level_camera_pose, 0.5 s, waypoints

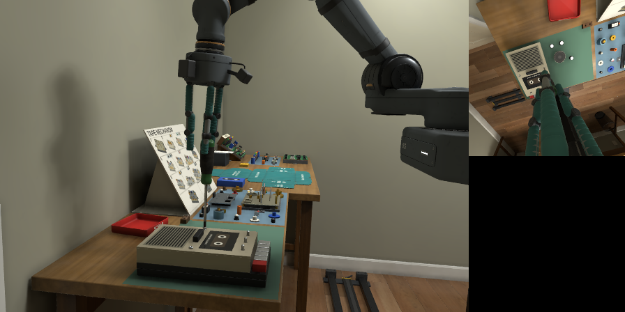R -70 93 863, -6 100 2, -29 -4 96, 39. Base. Camera 350, 0 13 99, 100 -3 0
R483523466494600502471496596039 B500500500

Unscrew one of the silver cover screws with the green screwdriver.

R484524463495600496401496510014
